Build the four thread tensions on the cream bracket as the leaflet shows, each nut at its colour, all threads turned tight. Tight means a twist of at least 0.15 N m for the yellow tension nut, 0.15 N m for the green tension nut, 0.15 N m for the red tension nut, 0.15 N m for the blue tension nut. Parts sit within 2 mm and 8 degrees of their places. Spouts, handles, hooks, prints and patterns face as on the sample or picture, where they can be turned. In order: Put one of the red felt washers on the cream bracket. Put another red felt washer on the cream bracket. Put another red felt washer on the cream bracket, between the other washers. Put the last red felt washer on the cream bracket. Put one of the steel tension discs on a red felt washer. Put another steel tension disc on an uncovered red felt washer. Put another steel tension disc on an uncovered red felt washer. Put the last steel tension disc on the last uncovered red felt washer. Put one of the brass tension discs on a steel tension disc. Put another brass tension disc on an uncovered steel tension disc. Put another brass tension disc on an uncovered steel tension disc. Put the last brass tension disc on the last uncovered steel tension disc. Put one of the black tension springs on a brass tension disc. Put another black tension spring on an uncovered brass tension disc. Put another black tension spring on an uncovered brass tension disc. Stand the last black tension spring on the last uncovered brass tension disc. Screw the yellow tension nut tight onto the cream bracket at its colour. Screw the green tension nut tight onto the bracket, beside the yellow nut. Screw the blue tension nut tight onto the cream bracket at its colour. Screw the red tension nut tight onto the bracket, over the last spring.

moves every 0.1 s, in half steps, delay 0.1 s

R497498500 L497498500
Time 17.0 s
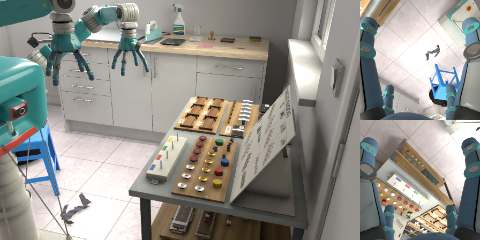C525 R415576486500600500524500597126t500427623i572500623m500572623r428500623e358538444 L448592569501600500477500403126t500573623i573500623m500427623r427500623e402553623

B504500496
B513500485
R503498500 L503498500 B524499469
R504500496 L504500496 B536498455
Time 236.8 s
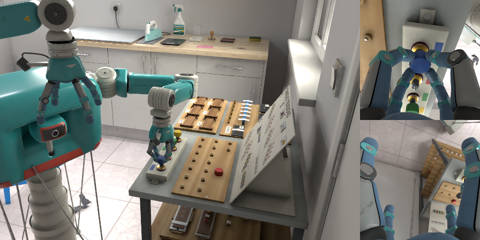C525 R437576419500600500566500575126t500427623i572500623m500572623r428500623e367539409 L485646486500600500410500456025t500519623i519500623m500481622r480500622e504606554

L499496501499608501500t500495498i493501497r506501498
L499496501499608501500i493501497m500505498r506501498e500496503
L499496501499610499500i493501497r506501498
L499496501499610499500i493501497r506501498
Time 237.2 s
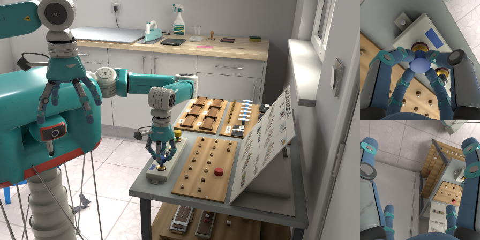C525 R437576419500600500566500575126t500427623i572500623m500572623r428500623e367538409 L485646486500600500407500536025t500519623i519500623m500481622r481500622e504606554

L499496501499608501500
L500496500499608501500i492501497r506501498
L500496500497610500500i492501497r506501498
L499496501497610500500i493501497r506501497
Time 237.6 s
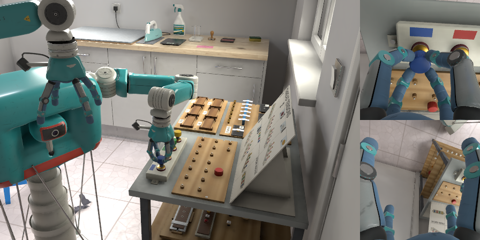C525 R437576419500600500566500575126t500427623i572500623m500572623r428500623e367538409 L485646486500600500463500593025t500519623i519500623m500481622r481500623e504607554

L499496501500600500500t500494497i492501496m500506497r507501496
L500496500500562500500i491501496m500507497r508501496
L500496500500524500500i491501496r507501497
Li491501496r507501497
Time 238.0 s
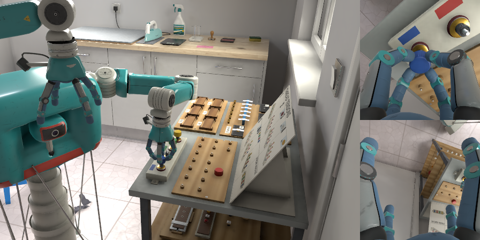C525 R437576419500600500566500575126t500427623i572500623m500572623r428500623e367538409 L485646486499600500511500599024t500519622i519500623m500481622r481500622e504607554

Li491501496r507501498
Lt500496498i493501497m500505498r505501498
Lt500499499i498500499m500502499r502500499
L499496501500492500500t500501500i501500500m500499500r499500500
L499496501500454500500t500502500i502500500m500498500r498500500
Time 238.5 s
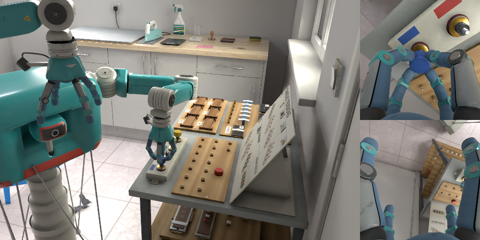C525 R437576419500600500566500575126t500427623i572500623m500572623r428500623e367538409 L485646486500600500508500600026t500520623i520500623m500480622r480500622e504607554

L499496501501414499500t500503500i503500500m500497500r497500500
L499498501501396499500m500497500r497500500
L499498501501392499500m500498500r499500500
L499498501500390500500t500502500i503500500m500498500r498500500
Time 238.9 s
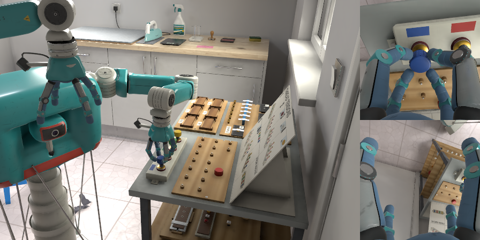C525 R437576419500600500566500575126t500427623i572500623m500572623r428500623e367538409 L485646486500600500441500581032t500523623i522500623m500477622r478500622e504607554

L499498501500390500500
L499498501501392501500m500498501r498500501
L499498501503392500500
L499498501501392499500t500501501
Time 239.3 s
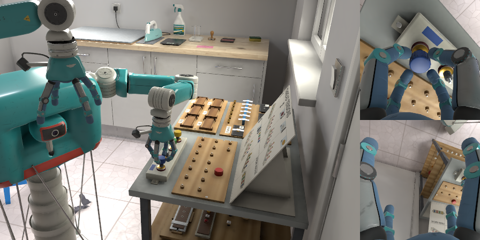C525 R437576419500600500566500575126t500427623i572500623m500572623r428500623e367538409 L485646486500600500401500512035t500524623i525500623m500475623r476500623e504606554

L499498501501390499500e500492500
L499498501500390500500
L499496499500392500500
L497498500501392499500
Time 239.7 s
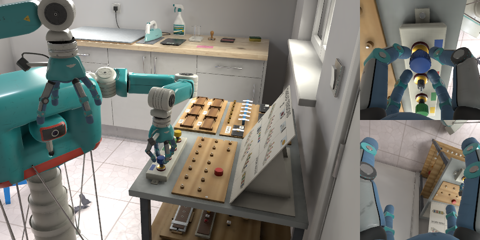C525 R437576419500600500566500575126t500427623i572500623m500572623r428500623e367539409 L485646486500600500424500435037t500525624i525500623m500475623r475500623e504605554

L499498501501390499500
L499498501500390500500
L499498501501392501500
L499498501503392500500
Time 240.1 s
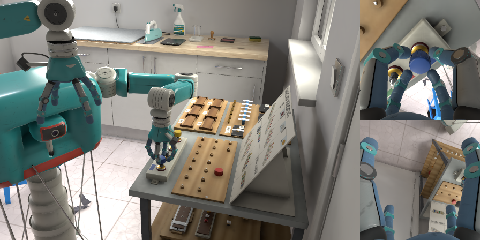C525 R437576419500600500566500575126t500427623i572500623m500572623r428500623e367539409 L485646486499600500496500400037t500525624i525500623m500475623r475500623e504605554

L500496500501392499500
L500496500501392499500
L499498501501390499500
L497498500501390499500
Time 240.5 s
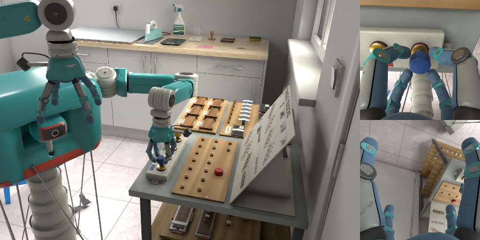C525 R437576419500600500566500575126t500427623i572500623m500572623r428500623e367539409 L485646486500600500570500429037t500525624i525500623m500475623r475500623e504605554

L499498501500392500500
L499498501501392501500
L499498501503390500500
L499498501501390499500
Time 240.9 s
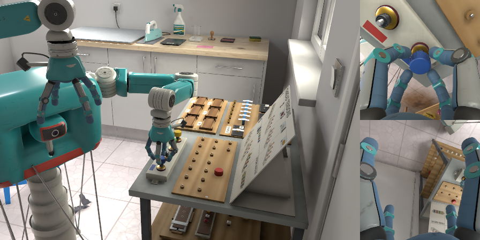C525 R437576419500600500566500575126t500427623i572500623m500572623r428500623e367539409 L485647486500600500600500503037t500525624i525500623m500475623r475500623e504605554

L499498501501392499500
L499498501500392500500e499490499
L499496499500398500500
L499496501500436500500
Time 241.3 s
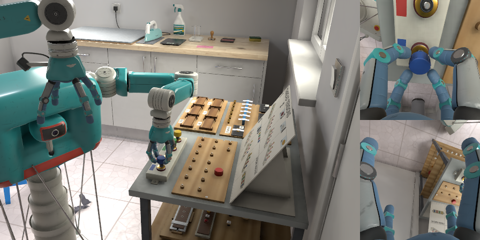C525 R437576419500600500566500575126t500427623i572500623m500572623r428500623e367538409 L485647486500600500568500573037t500525624i525500623m500475623r475500623e504603555

hold
L499498501500496500500
hold
hold
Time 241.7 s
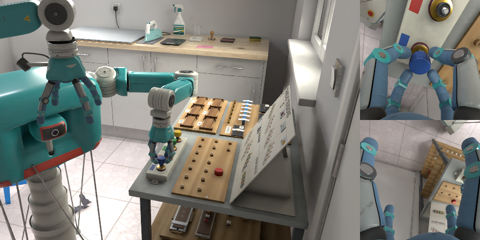C525 R437576419500600500566500575126t500427623i572500623m500572623r428500623e367538408 L485647486500600500560500580037t500525624i525500623m500475623r475500623e504603555

Lt500495500i496500500m500504500r505500500
Lt500494500i495500500m500505500
Lt500494500m500505500r505500500
L500496500500508500500t500496500i495500500m500505500r504500500
L500496500500546500500t500497498i496500498m500504498r504500498
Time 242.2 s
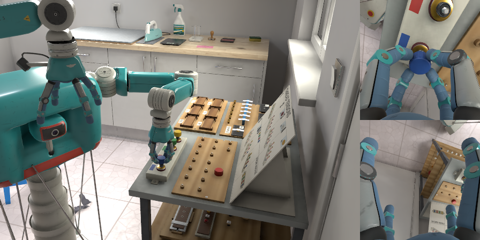C525 R437576419500600500566500575126t500427623i572500623m500572623r428500623e367538409 L485647486500600500561500580027t500520624i521500623m500479623r480500623e504603555

L499496501500586500500t500495497i494500497m500507497r507500497
L499498501499604501500i494500497
L499496501497608500500
L499496501497610500500
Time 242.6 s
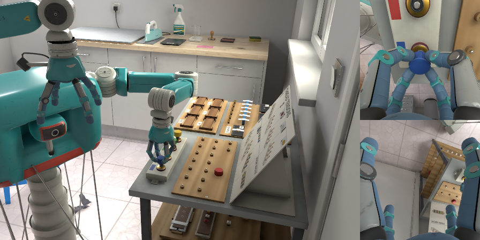C525 R437576419500600500566500575126t500427623i572500623m500572623r428500623e367538409 L485647486499600500596501529025t500519623i519500622m500480623r481500623e504604555

L499496501499610499500
L499496501499610499500
L499496501499608501500
L499496501499608501500
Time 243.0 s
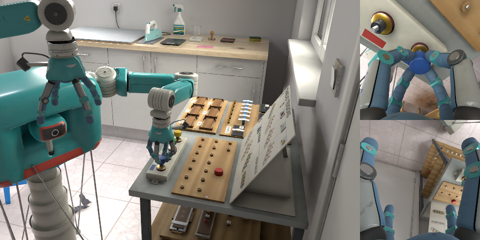C525 R437576419500600500566500575126t500427623i572500623m500572623r428500623e367538409 L485647486500600500586500449025t500519623i519500622m500480623r481500623e504605554

L499496501497610500500
L499496501499610499500
L499496501499608499500
L499496501497608500500
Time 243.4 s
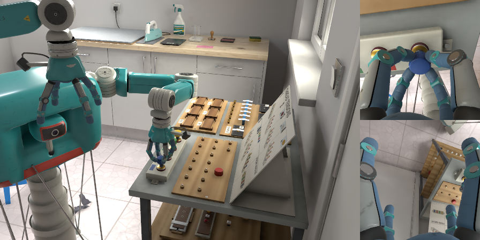C525 R437576419500600500566500575126t500427623i572500623m500572623r428500623e367538409 L485647486500600500521500402025t500519623i519500622m500481623r481500623e504606554

L499496501499610501500
L499496501499610501500
L499496501497608500500
L499496501497608500500
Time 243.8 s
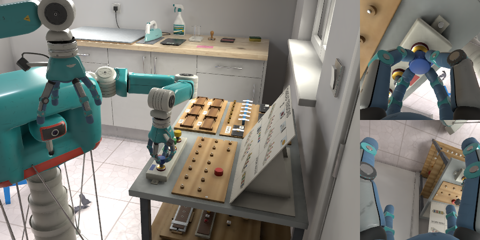C525 R437576419500600500566500575126t500427623i572500623m500572623r428500623e367538409 L485647486499600500443500418025t500519623i519500622m500481623r481500623e504606554

L500496500500610500500
L500496500500610500500e501494499
L499496501497608500500
L499494501497608500500t500495498m500506497r507500497
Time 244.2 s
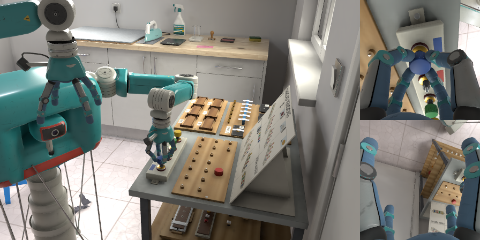C525 R437576419500600500567500575126t500427623i572500623m500572623r428500623e367539409 L485647486500600500401500486025t500519623i519500622m500481623r481500623e504606554

L500496500499610501500t500496498r506500497
L500496500499610501500
L499494501497608500500m500505498
L499496501499608499500
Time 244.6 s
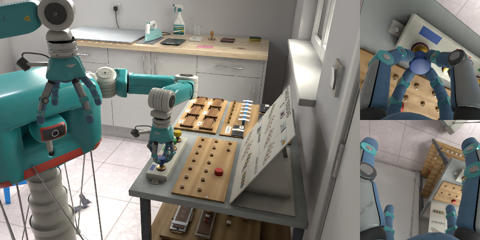C525 R437576419500600500566500575126t500427623i572500623m500572623r428500623e367539409 L485647486499600500422499563025t500519623i519500622m500481622r481500623e504607554

L499496501499610499500
L499494501499610501500
L499494501499602501500
L499496501500564500500
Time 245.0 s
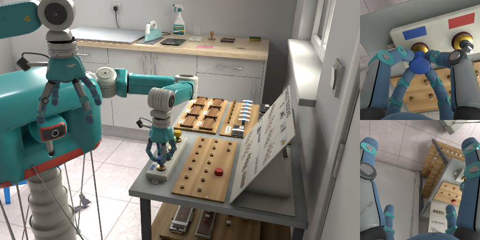C525 R437576419500600500566500575126t500427623i572500623m500572623r428500623e367539409 L485647486499600500492500600025t500519623i520500623m500481622r481500622e504607554

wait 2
L499494501500500500500
hold
Lt500497499i496501498m500504498r504501498
Lt500499500i499500500m500501500r501500500
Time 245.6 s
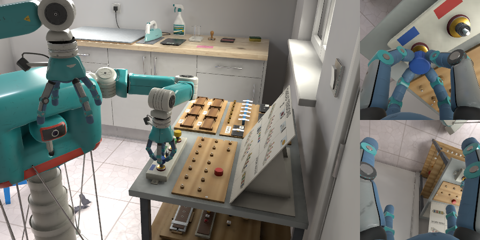C525 R437576419500600500566500575126t500427623i572500623m500572623r428500623e367539409 L485647486499600500511500599025t500519623i520500623m500481623r481500622e504607554

L499496501500494500500t500501500i501500500m500499500r499500500
L499496501500456500500t500502500i502500500m500498500r498500500
L499496501501414499500t500503500i503500500m500497500r497500500
L499496501501394499500t500503500i503500500m500497500r497500500
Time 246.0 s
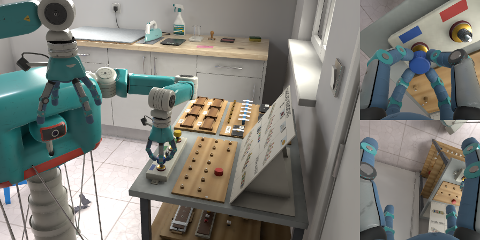C525 R437576419500600500566500575126t500427623i572500623m500572623r428500623e367539409 L485647486500600500478500598029t500521623i522500623m500479623r479500623e504607554

L497498500501392499500r497500500
L499498501501392499500t500502500m500498500
L499498501501392501500i501500500r498500500
L499498501500390500500i501500500
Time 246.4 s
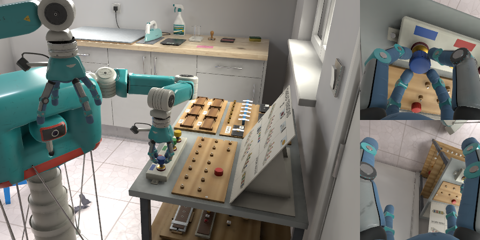C525 R437576419500600500566500575126t500427623i572500623m500572623r428500623e367539409 L485647486500600500414500551034t500524623i524500623m500476623r476500623e504607554

L499498501501390499500t500501500m500499500e500492500
L499496501501392499500
L499496499500392500500
L499498499500392500500
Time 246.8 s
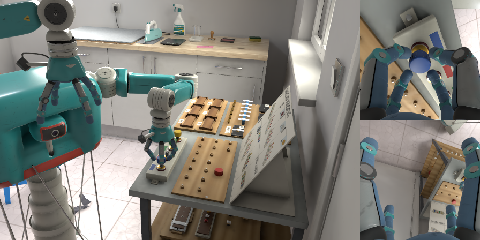C525 R437576419500600500566500575126t500427623i572500623m500572623r428500623e367539409 L485647486500600500404500471036t500525623i525500623m500475623r475500623e504606554

L499498501501390501500
L499496501501390499500
L499496501501392499500
L499498501501392499500
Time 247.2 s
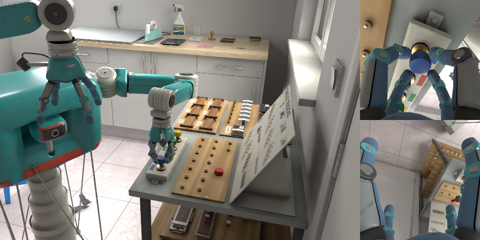C525 R437576419500600500566500575126t500427623i572500623m500572623r428500623e367539409 L485647486500600500456500410036t500525623i525500623m500475623r475500623e504605554

L499498501500390500500
L499496501500390500500
L499496501503392500500
L500498500503392500500
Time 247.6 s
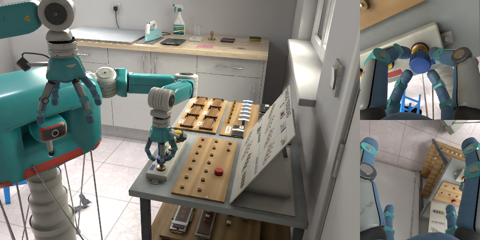C525 R437576419500600500566500575126t500427623i572500623m500572623r428500623e367539409 L485647486500600500535500406036t500525623i525500623m500475623r475500623e504605554

L499498499501392499500
L499498501501392499500
L499496501500392500500
L499496501500390500500
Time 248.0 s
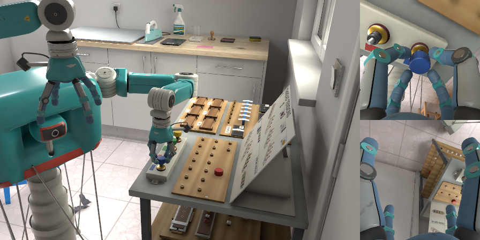C525 R437576419500600500566500575126t500427623i572500623m500572623r428500623e367539409 L485647486500600500592500462036t500525623i525500623m500475623r475500623e504605554

L499498501503390500500
L499498501503392500500
L499498501501392499500e500490500
L499496501501390499500
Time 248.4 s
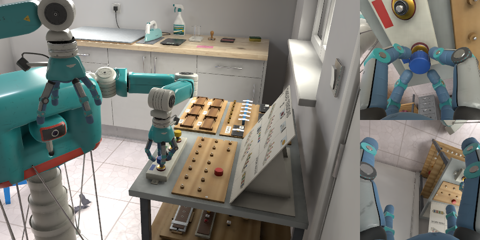C525 R437576419500600500566500575126t500427623i572500623m500572623r428500623e367539409 L485647486500600500591500541036t500525623i525500623m500475623r475500623e504604555

L499496501500398500500
L500496500500436500500
L499498501
hold
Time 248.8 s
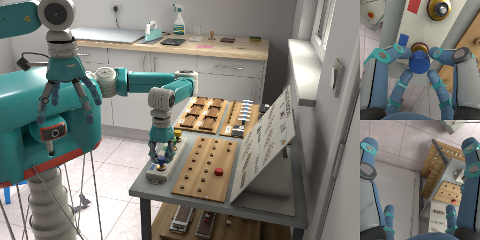C525 R437576419500600500566500575126t500427623i572500623m500572623r428500623e367539409 L485647486500600500561500580036t500525623i525500623m500475623r475500623e504603555

L497498500500500500500
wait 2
Lt500496500i496500500m500504500r503500500
Lt500495500r504500500
Li496500500m500504500r504500500
L499496501500508500500t500495500i495500500m500505500r504500500
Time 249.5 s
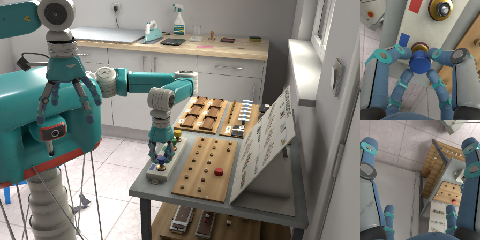C525 R437576419500600500566500575126t500427623i572500623m500572623r428500623e367539409 L485647486500600500561500580030t500521623i522500623m500478623r478500623e504603554

L499496501500546500500t500499500i499500500m500501500r501500500
L499498501499586501500t500496498i495500498m500505498r505500498
L500498500499604501500t500494497i491500496m500509496r509500496
L500498500497608500500
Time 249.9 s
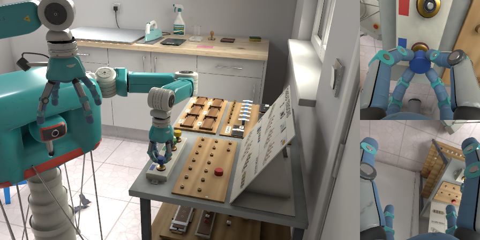C525 R437576419500600500566500575126t500427623i572500623m500572623r428500623e367539409 L485647486499600500588500547026t500519623i519500623m500480623r480500623e504604554

L499496501497610500500
L499496501497610500500r507500497
L499496501499608499500
L499496501499608499500t500496498i494500497m500506497r505500498
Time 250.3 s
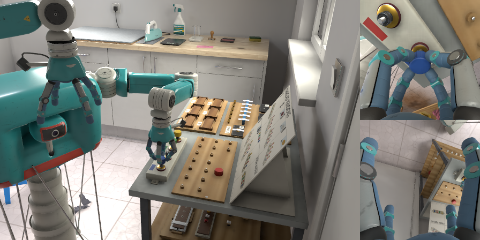C525 R437576419500600500566500575126t500427623i572500623m500572623r428500623e367539409 L485647486499600500594500467025t500519623i519500622m500481622r481500622e504605554

L499496501499610501500
L499496501499610501500t500497499i496500498m500505498r504500498
L499496501497608500500
L499496501497608500500m500504498r505500498e500496503
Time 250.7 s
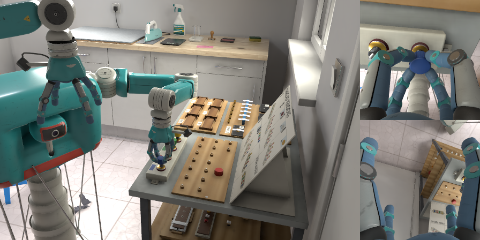C525 R437576419500600500566500575126t500427623i572500623m500572623r428500623e367539409 L485647486499600500540500409025t500519623i519500622m500481622r480500622e504606554

L499496501499610499500
L499496501499610499500
L499496501499608501500
L499496501499608501500
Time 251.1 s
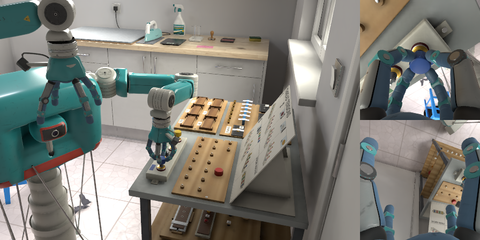C525 R437576419500600500566500575126t500427623i572500623m500572623r428500623e367539409 L485647486500600500461500408025t500519623i519500622m500481622r480500622e504606554

L499496501497610500500
L499496501499610499500
L499496501500608500500
L499496501499608501500t500496498i495500498m500505498
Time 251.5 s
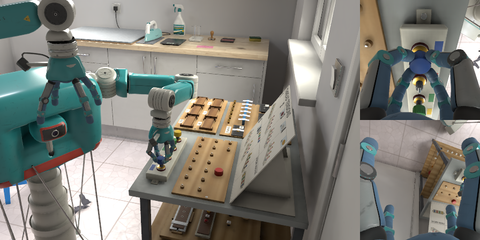C525 R437576419500600500566500575126t500427623i572500623m500572623r428500623e367539409 L485647486500600500406500466025t500519623i519500622m500481622r480500622e504606554

L499496501499610501500
L499496501497610500500t500495498
L499496501497608500500i494500498r506500498
L499496501499608499500e500494500
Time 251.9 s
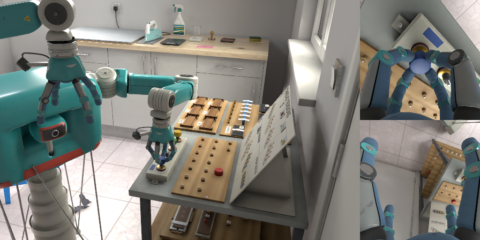C525 R437576419500600500566500575126t500427623i572500623m500572623r428500623e367539409 L485647486500600500411500546025t500519623i519500622m500481622r481500622e504607554

L500496500500610500500
L500496500499610501500m500506498
L499496501497608500500
L499496501497600500500
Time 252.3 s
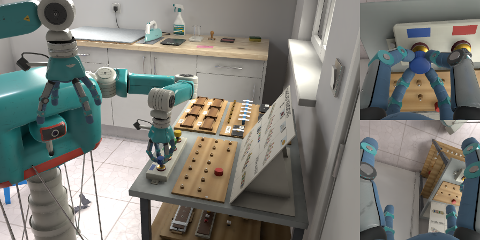C525 R437576419500600500566500575126t500427623i572500623m500572623r428500623e367539409 L485647486499600500473500596025t500519623i519500622m500481622r481500622e504607554

L500496500500564500500
L500496500500524500500
hold
Lt500494497i492500496m500507497r507500497
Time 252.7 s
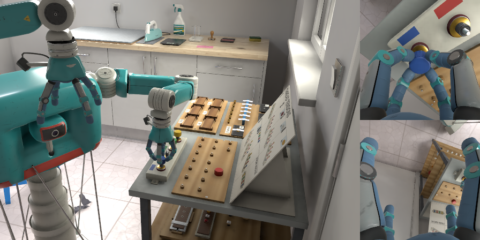C525 R437576419500600500566500575126t500427623i572500623m500572623r428500623e367539409 L485647486500600500511500599025t500519623i519500623m500481622r481500622e504607554

Lt500496498i494500498m500505498r505500498
Lt500499499i498500499m500502499r502500499
L499496501500492500500t500501500i501500500m500499500r499500500
L499496501501456499500t500502500i502500500m500498500r498500500
L499496501501418499500t500503500i503500500m500496500r496500500
